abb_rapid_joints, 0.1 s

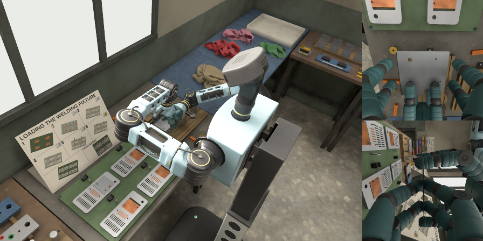R joints 37 59 -69 100 -14 52 63, 402 -71 164, 0 100 0, 0 0 100, 0, tips 19 -4 130, 19 7 130, -19 7 130, -19 -4 130. L joints 94 10 -98 96 -88 81 86, 402 -51 169, 2 -2 -100, 100 1 2, 84, tips 19 50 131, 19 -50 131, -19 -49 131, -19 49 131. Torso joints 766. Base. Camera -126 741 1139, 35 -62 -70, -81 -57 10
T_ROB_R: MoveAbsJ [36.7,59.1,-69.5,100.0,-13.5,51.6,62.8], vmax, fine, tool0;
T_ROB_R: g_MoveTo 0.0;
T_ROB_R: Set_thumb [18.8,-4.3,130.1];
T_ROB_R: Set_index [18.6,7.1,130.4];
T_ROB_R: Set_middle [-18.6,7.2,130.0];
T_ROB_R: Set_ring [-18.6,-4.3,130.2];
T_ROB_L: MoveAbsJ [94.5,9.6,-98.2,96.1,-87.6,80.9,86.5], vmax, fine, tool0;
T_ROB_L: g_MoveTo 83.7;
T_ROB_L: Set_thumb [18.6,50.1,131.1];
T_ROB_L: Set_index [18.6,-49.9,131.3];
T_ROB_L: Set_middle [-18.6,-49.3,131.4];
T_ROB_L: Set_ring [-18.6,49.1,131.2];
Set_torso [766.0];
Set_base [0.0,0.0,0.0];

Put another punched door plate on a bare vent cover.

T_ROB_R: MoveAbsJ [36.8,59.2,-69.5,100.1,-13.6,51.5,62.9], vmax, fine, tool0;
T_ROB_R: Set_thumb [18.8,9.2,122.3];
T_ROB_R: Set_index [18.6,-15.5,117.5];
T_ROB_R: Set_middle [-18.6,-13.6,118.0];
T_ROB_R: Set_ring [-18.6,16.3,117.5];
T_ROB_L: g_MoveTo 77.9;
T_ROB_L: Set_thumb [18.6,44.1,131.1];
T_ROB_L: Set_index [18.6,-44.2,131.3];
T_ROB_L: Set_middle [-18.6,-44.0,131.4];
T_ROB_L: Set_ring [-18.6,43.2,131.2];
Set_base [-0.1,0.0,0.0];
